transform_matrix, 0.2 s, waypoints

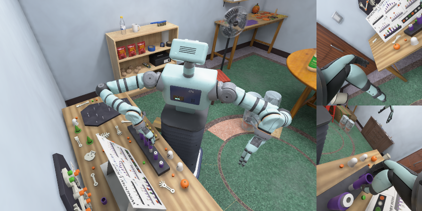R 383 -139 124, -2 3 -100, 41 91 1, 21, tips 13 22 105, 20 56 106, 5 55 105. L 420 350 251, 0 0 -100, -91 42 0, 81, tips 13 10 103, 18 -89 104, 3 -90 105. Base. Camera 981 124 957, -72 -25 -65, -31 95 -2
right matrix: -0.911 0.412 -0.023 0.383 0.411 0.911 0.025 -0.139 0.031 0.014 -0.999 0.124; gripper: 0.021; thumb: 0.013 0.022 0.105; index: 0.020 0.056 0.106; middle: 0.005 0.055 0.105
left matrix: -0.421 -0.907 -0.002 0.420 -0.907 0.421 -0.001 0.350 0.001 0.001 -1.000 0.251; gripper: 0.081; thumb: 0.013 0.010 0.103; index: 0.018 -0.089 0.104; middle: 0.003 -0.090 0.105
base: 0.000 0.000 0.000

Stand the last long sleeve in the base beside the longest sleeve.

right matrix: -0.911 0.412 -0.021 0.383 0.412 0.911 0.024 -0.140 0.029 0.013 -0.999 0.100; gripper: 0.019; thumb: 0.013 0.024 0.104; index: 0.020 0.055 0.105; middle: 0.005 0.054 0.105
left matrix: -0.421 -0.907 -0.002 0.419 -0.907 0.421 0.000 0.350 0.001 0.002 -1.000 0.251
